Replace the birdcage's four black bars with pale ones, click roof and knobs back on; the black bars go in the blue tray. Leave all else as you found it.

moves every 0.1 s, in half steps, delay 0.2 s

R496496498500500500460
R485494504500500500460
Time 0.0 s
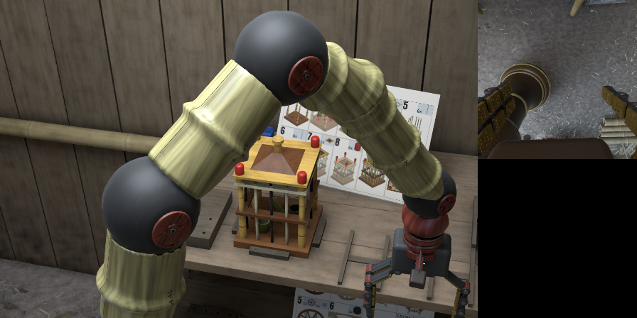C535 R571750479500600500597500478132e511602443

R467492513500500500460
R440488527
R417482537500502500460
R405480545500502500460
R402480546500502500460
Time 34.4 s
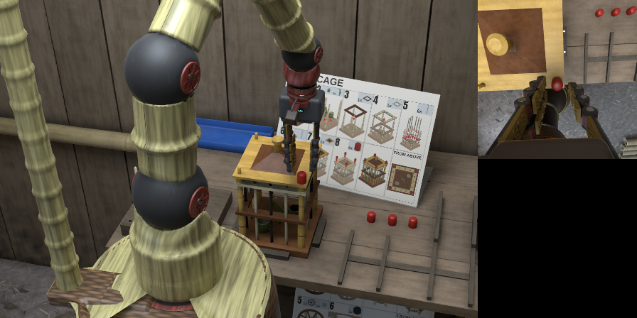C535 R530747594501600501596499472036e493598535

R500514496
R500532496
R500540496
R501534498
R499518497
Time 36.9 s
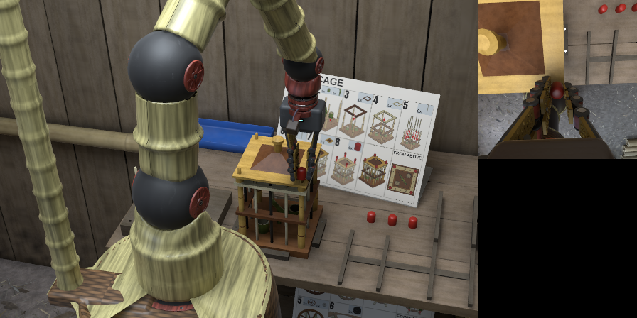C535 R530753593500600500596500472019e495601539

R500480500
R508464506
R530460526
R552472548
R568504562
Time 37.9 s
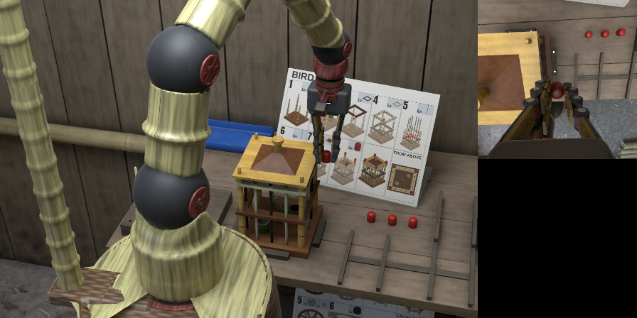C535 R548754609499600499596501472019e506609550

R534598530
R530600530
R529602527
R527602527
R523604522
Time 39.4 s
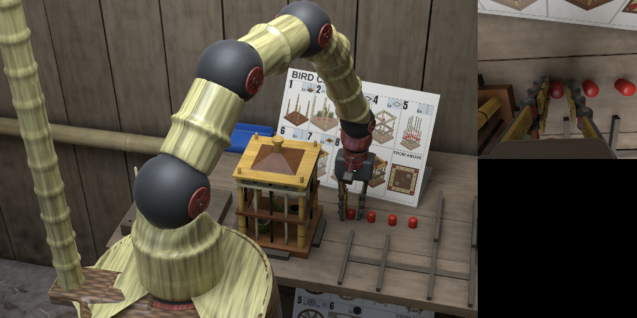C535 R565811625499600500596501472030e528657575

hold
hold
R498474499
R498450499501500498509
R497418501
R491402496
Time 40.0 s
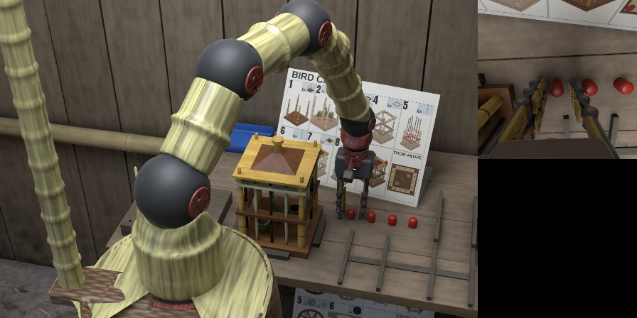C535 R565808625500600500596500472037e527656574

R490388497
R488388497
R486388497
R479390497
R475390497
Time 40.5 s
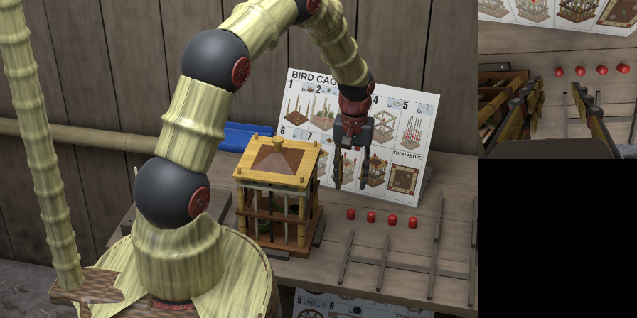C535 R563782625501600501596500472046e521636568

R469392496
R459394493
R450398489
R437408487
R424420487
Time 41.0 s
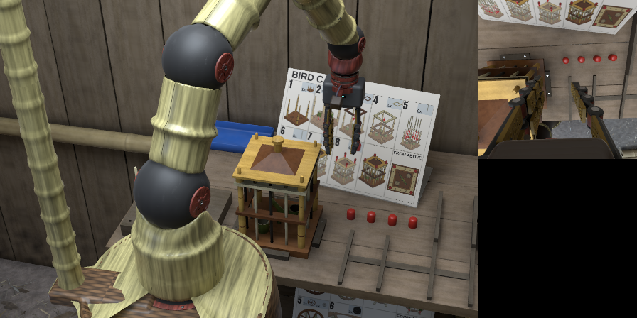C535 R555754623501600501596500472046e511617558

R412434484
R404448482
R396470480
R398488481
R417500484
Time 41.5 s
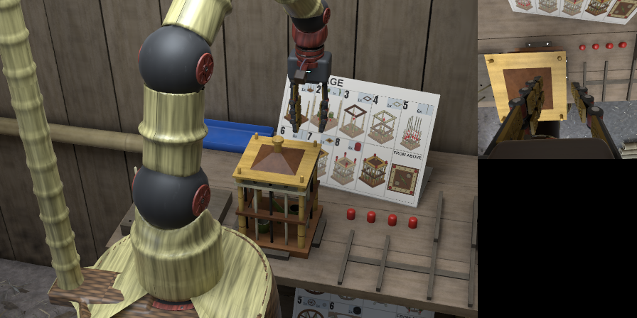C535 R534737620501600501596499472046e496603547

R441506489
R469504491
R491500496
R501498498499500502500
hold
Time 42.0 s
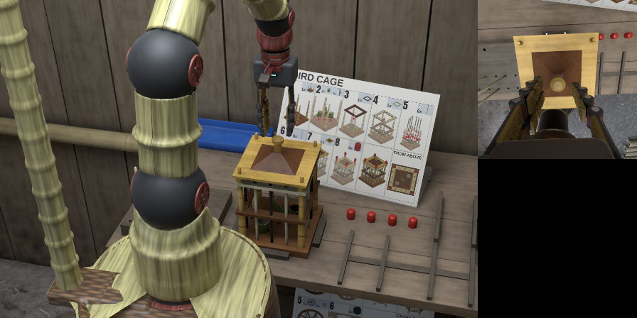C535 R517737617501600501596499472046e487599543

hold
R500508496
R500520496
R502530496
R503532499
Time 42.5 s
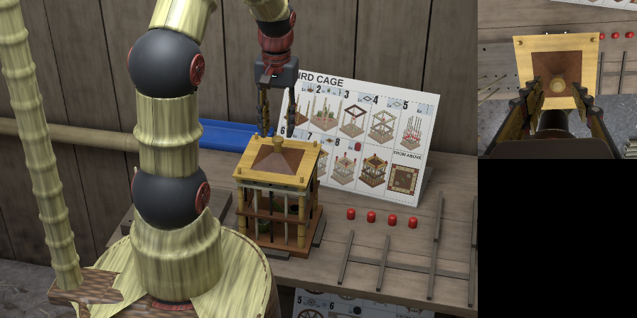C535 R517739617500600500596500472046e488599544

R501530498
R499524497
R500512496
hold
hold
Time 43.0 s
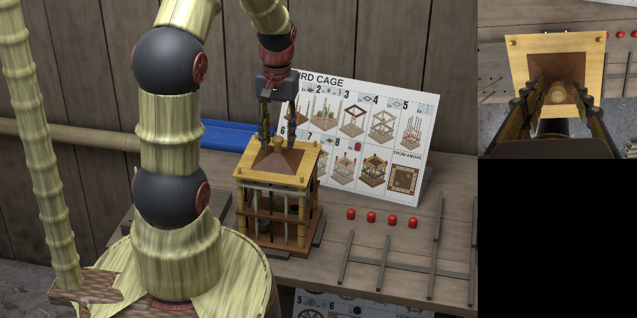C535 R518747617500600500596500472046e489603548

R499496497500500500460
R499496497500500500460
R500498500500500500460
Re506494514
R501496498500500500460
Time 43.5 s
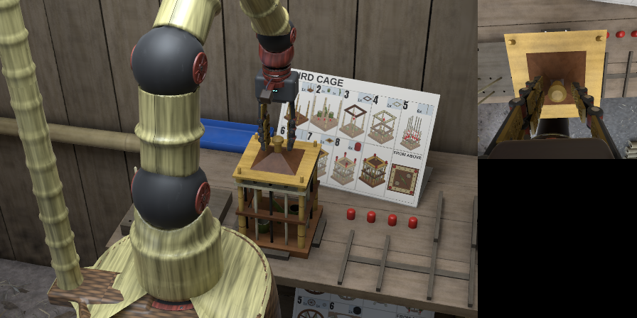C535 R518747617500600500596500472043e489603548

hold
hold
hold
R499494497
R499482497
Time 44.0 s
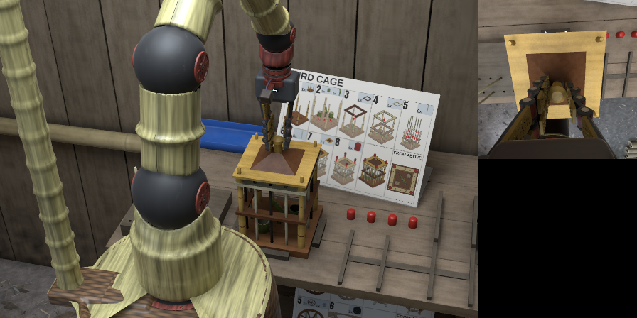C535 R518747617500600500596500472026e490603549

R501464498
R501448498
R503438495
R514436489
R532442480
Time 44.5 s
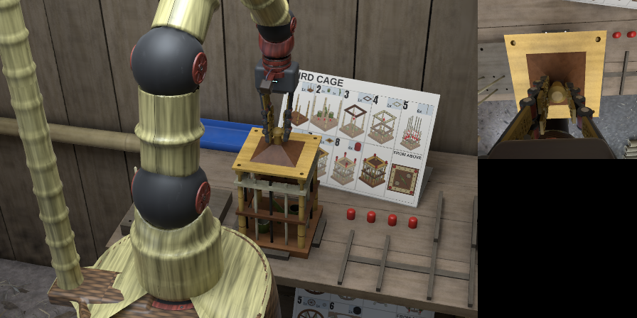C535 R518740617500600500596500472025e488600546

R560456463
R582468451
R594482444
R597494443
R595504442
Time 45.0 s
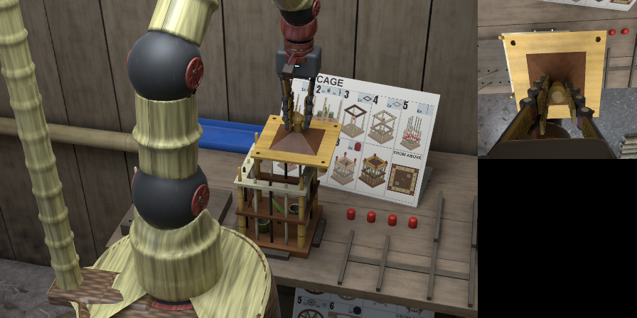C535 R532728608500600500596501472025e490595536

R592512445
R586530446
R580548450
R564570460
R548586470501500498500
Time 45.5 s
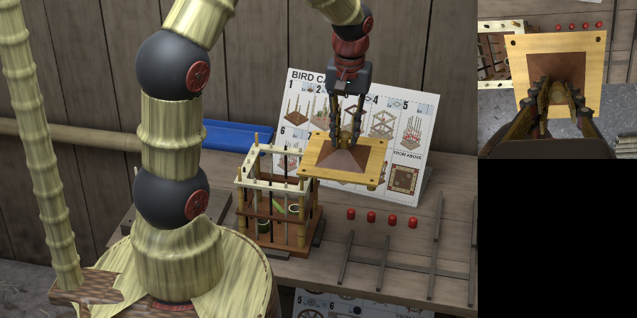C535 R557733594499600500596501472025e501597533

R531598477
R522602482
R515606487
R512606490
R506606492
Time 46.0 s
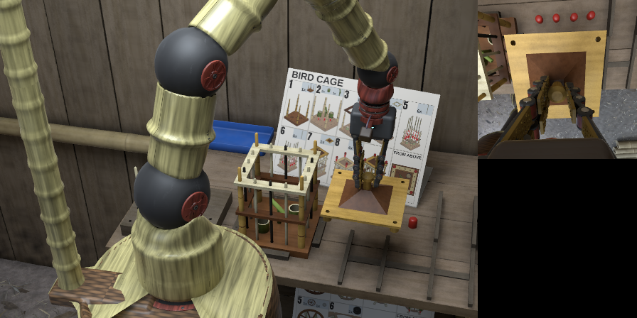C535 R568758587499600500596501472025e516608539

R504606493
R500604496
R499596497
R496576498
R496552498501500498520
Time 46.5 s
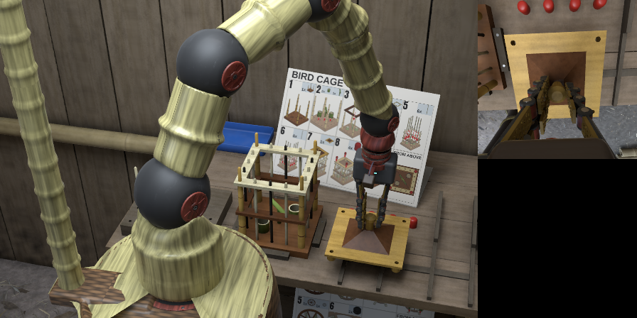C535 R570787586499600500596501472025e528626549

R496526498
R495508497
hold
hold
hold
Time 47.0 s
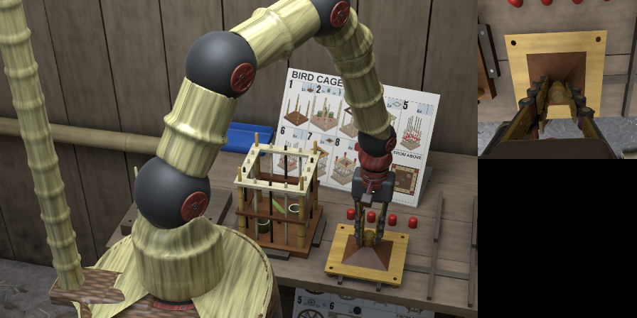C535 R570797586500600500596500472030e533635552

hold
hold
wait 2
R498476499
R498456499500500500472
R498450499500502500500
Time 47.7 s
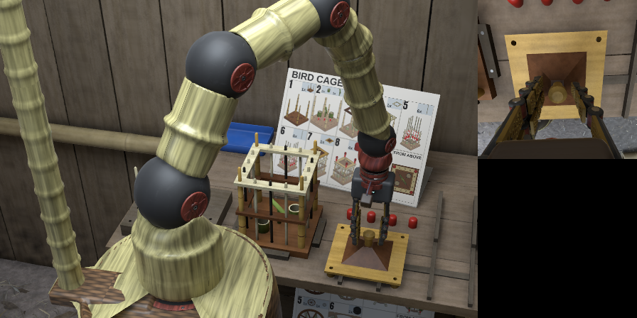C535 R570797586500600500596500472046e533636552

R495460497499506502500
R495462502500516500500
R494460508500526500500
R488456512500532500500
R483454516500536500500
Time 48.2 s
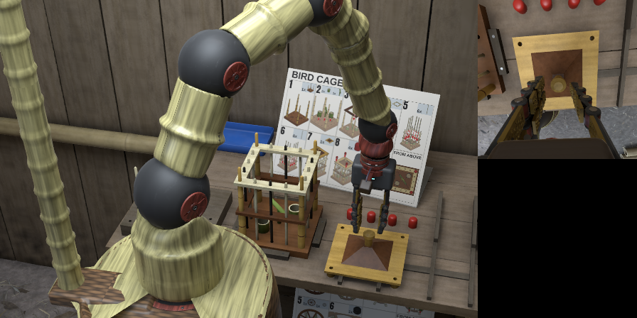C535 R570787586500600500594500466038e529628549

R480454519500536500500
R477458520499536502500
R476460522500536500500
R475462523500538500500
R476460526500538500500
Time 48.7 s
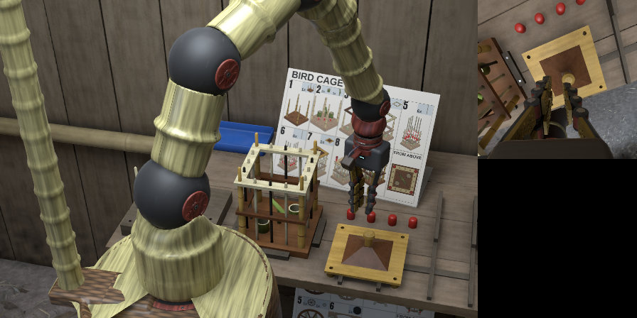C535 R566776591500600500579500438018e522621548

R474462525499536502500
R474462525500536500500
R473464527500536500500
R472464526500536500500
R472466526500536500500
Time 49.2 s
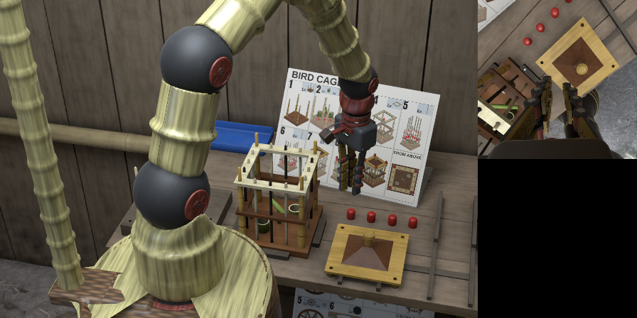C535 R560766598500600500553500415018e516615549

R473466529500536500500
R472468531500538500500
R470472530502538501500
R468476529502536501500
R466482533500536500500
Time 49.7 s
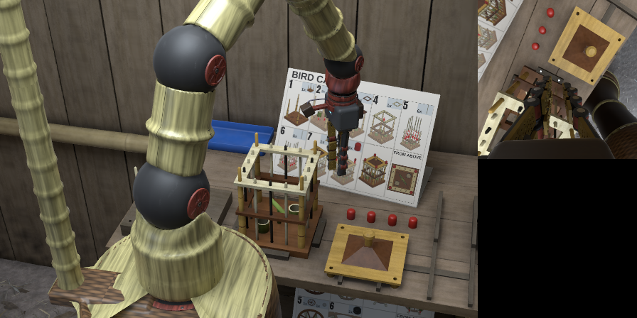C535 R553758606501600500521500402018e509611550

R465488534500536500500
R465496534500536500500
R468500533500534500500
R473502527502528501500
R482500518502520501500
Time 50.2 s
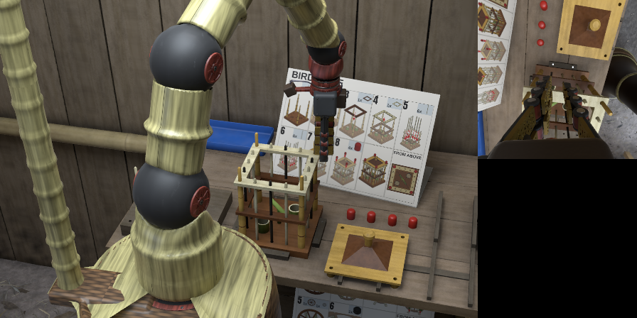C535 R544755615501600500487500401018e504610553

R490498506
hold
hold
hold
R499510497
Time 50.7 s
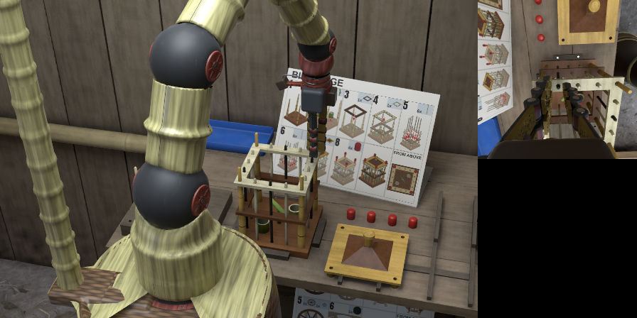C535 R540756620500600500472500404018e503612556

R499522497
R498528495
R499522497
R499512497
hold
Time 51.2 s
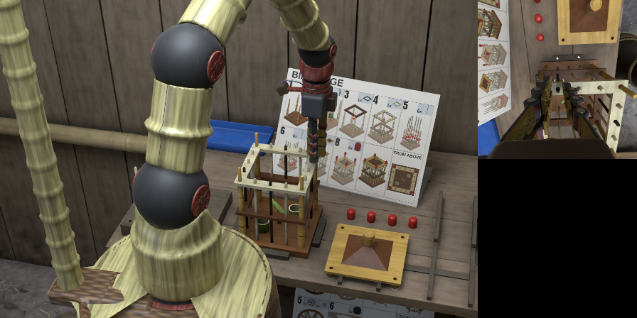C535 R540760620500600500472500404018e504614557

hold
R499496497500502500482
hold
R498496499500500500500
hold
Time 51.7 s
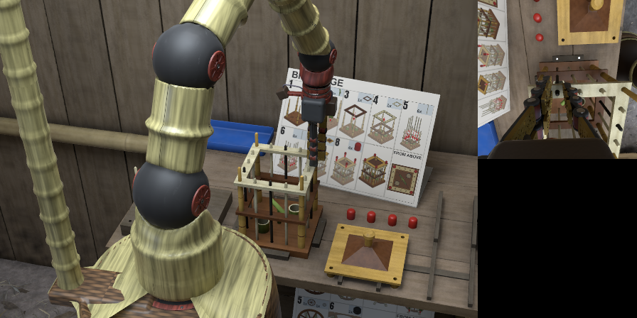C535 R540762620500600500472500404018e504615558

hold
hold
hold
hold
hold
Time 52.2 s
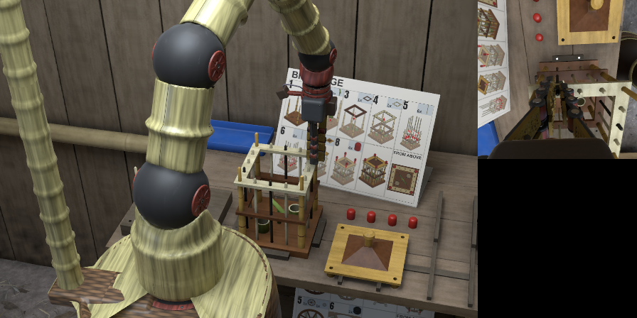C535 R540762620500600500472500404006e504615558

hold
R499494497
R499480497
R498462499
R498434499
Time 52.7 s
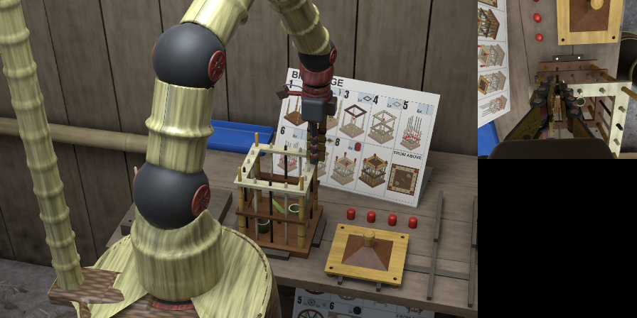C535 R540762620500600500472500404005e504615558

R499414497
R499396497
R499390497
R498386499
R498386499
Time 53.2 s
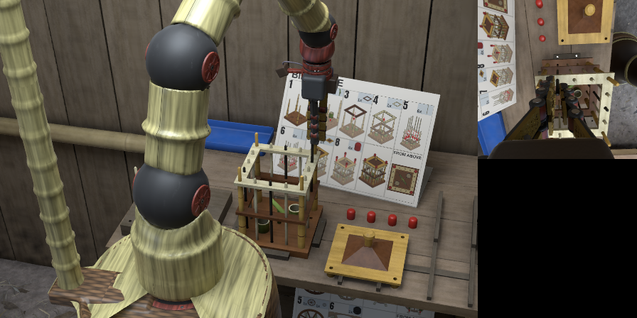C535 R540744620500600501472501404007e500606550

R500386500
R500388500
R498402499
R497418501
R488432512500502496500
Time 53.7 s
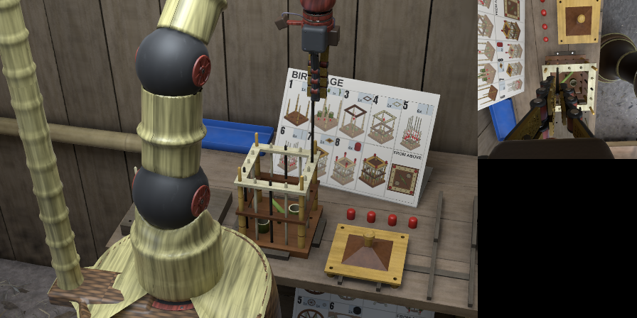C535 R540714620500600501472501404005e493595539

R473442529503502490500
R457454552504502487500
R446468574506502487500
R442484587507504486500
R439494593507504486500
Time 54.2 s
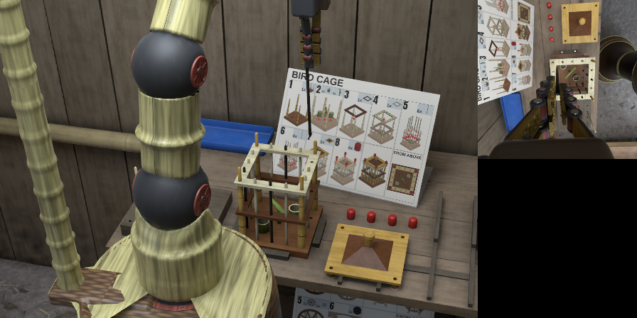C535 R535697626506600502470504405005e487592536

R440500591508502484500
R441502589510502485500
R442504587510502485500
R444508588509504487500
R443512590507504486500
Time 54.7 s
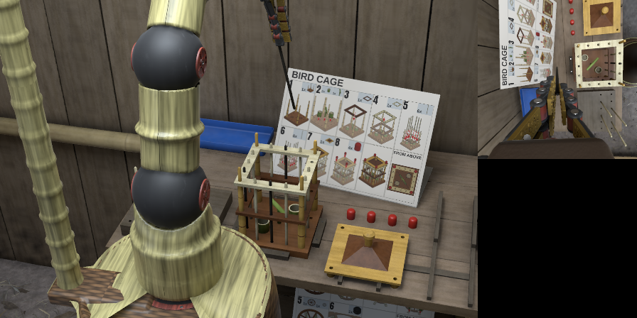C535 R519696651520598507469513406005e481596548

R445514591508502484500
R446516592508502484500
R446518587510502485500
R448528584509502487500
R451542578509502487500
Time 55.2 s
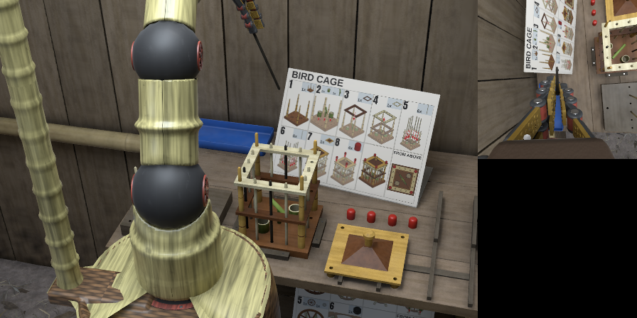C535 R504699676534593511468522408005e473607566

R457562566507502486500
R461580552507502486500
R465592539509502487500
R470596530509502487500
R473598524507502486500
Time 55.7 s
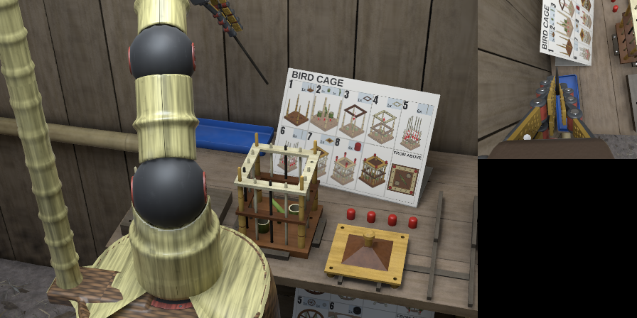C535 R490714697546587514469531410005e463626584

R473600523507502486500
R474604521507502486500
R474604521506500487500
R475602519506500487500
R478596518508502488500
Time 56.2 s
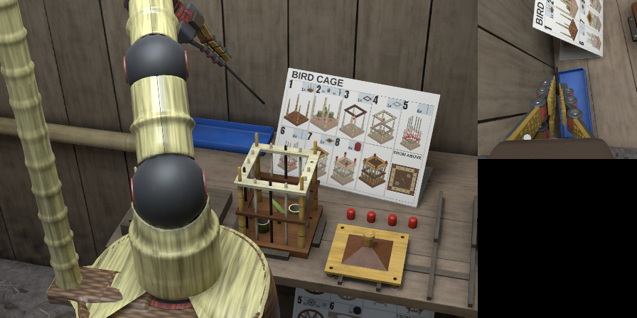C535 R481741705558580517471540413005e454646595

R482578514507502490500
R489556508504500493500
R497526501
R502506496503500499500
Re498514508
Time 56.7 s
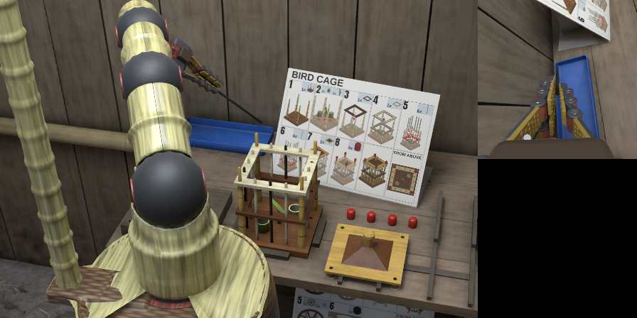C535 R475764711566573519474546415005e448670601

hold
hold
R503516488
R504532482
R503546484
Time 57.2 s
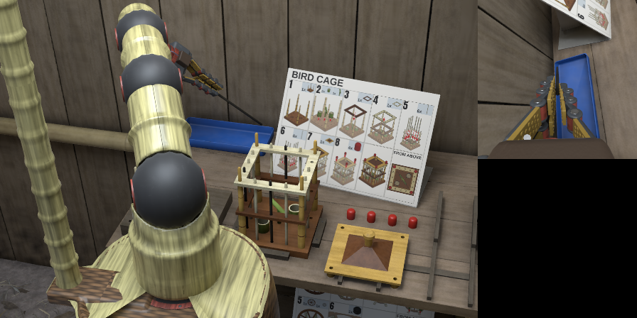C535 R475765711566572520474547416005e447670602

R499548493499498502500
R489544504503494508500
R479534516506492514500
R470530525507488521500
R468538529506486525500
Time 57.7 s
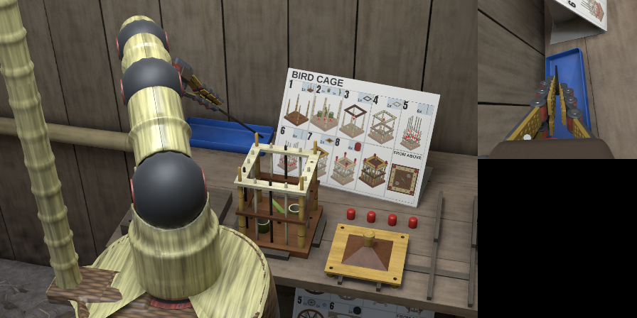C535 R474777710565573521475547415005e447676602

R470544530507486526500
R473548532507486526500
R477548533509486527500
R482550531509486527500
R490552531509486527500
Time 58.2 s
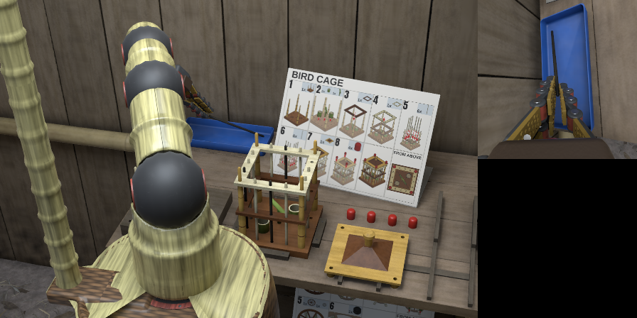C535 R466789718546583532475547415006e450681604

R495552529507486526500
R499546524507488521500
R501538521506490519500
R502530514506492516500
R503522508505494513510
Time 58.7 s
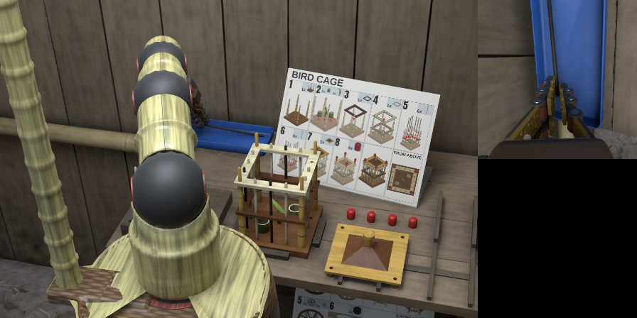C535 R463803727523588542474547415006e456691606

R502510501503496508509
R502500496
R502492496
hold
hold
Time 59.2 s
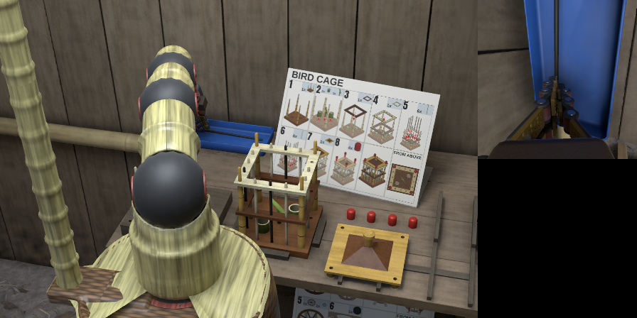C535 R463809731514588545475547415000e460697606

hold
hold
hold
R503472495
R502450492500500500509
R502430483497500501500
